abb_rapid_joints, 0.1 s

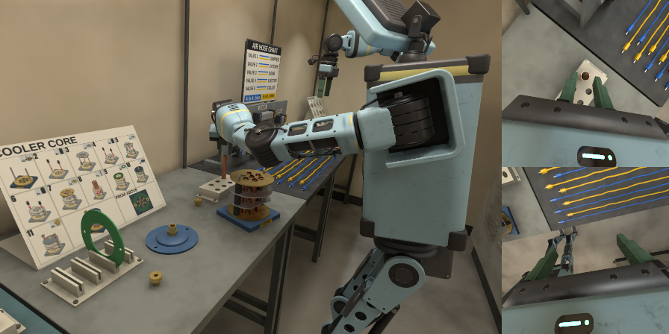R joints 4 128 21 114 129 -85 31, 339 -369 405, 0 0 -100, 0 -100 0, 110. L joints 77 3 -53 54 63 -75 -26, 619 -26 158, 21 -46 -87, -91 -42 0, 30. Torso joints 508. Base. Camera 26 965 493, 41 -86 -32, -89 -45 9
T_ROB_R: MoveAbsJ [3.7,127.9,20.9,113.6,129.2,-85.4,31.3], vmax, fine, tool0;
T_ROB_R: g_MoveTo 110.0;
T_ROB_L: MoveAbsJ [76.5,2.8,-53.2,54.3,62.9,-74.7,-26.1], vmax, fine, tool0;
T_ROB_L: g_MoveTo 29.6;
Set_torso [508.0];
Set_base [0.0,0.0,0.0];

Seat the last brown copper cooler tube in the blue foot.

T_ROB_L: MoveAbsJ [76.8,0.4,-53.7,50.0,62.3,-73.2,-27.7], vmax, fine, tool0;
Set_base [0.0,0.1,0.0];
